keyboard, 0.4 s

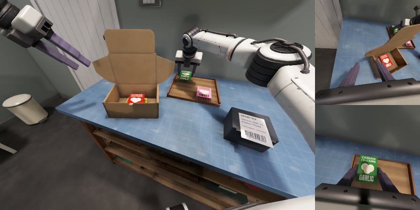R 184 301 647, 15 86 49, 95 0 -30, 72. L -298 149 407, 38 82 43, 92 -28 -28, 62. Base. Head -13 41. Camera 353, 0 66 75, 100 0 0

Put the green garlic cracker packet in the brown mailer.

R> d64 r12 s11 q2 x4
